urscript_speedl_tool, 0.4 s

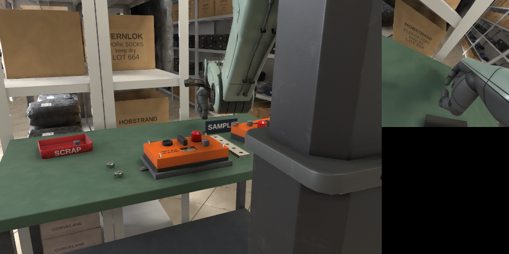R 50 326 1238, 0 100 5, -9 -5 99, 4, tips 22 40 129, 24 73 131, 8 52 89, -13 48 80. Base. Camera 367, 0 28 96, 100 0 0

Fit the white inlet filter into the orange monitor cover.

speedl(in_tool([-0.165, 0.076, 0.003, 0.00, -0.02, 0.48]), a=5)
rq_move(247)
set_thumb([0.000, 0.000, 0.000])
set_index([0.000, 0.000, 0.000])
set_middle([0.000, 0.000, 0.000])
set_ring([0.000, 0.000, 0.000])
set_base([0.000, 0.000, 0.000])
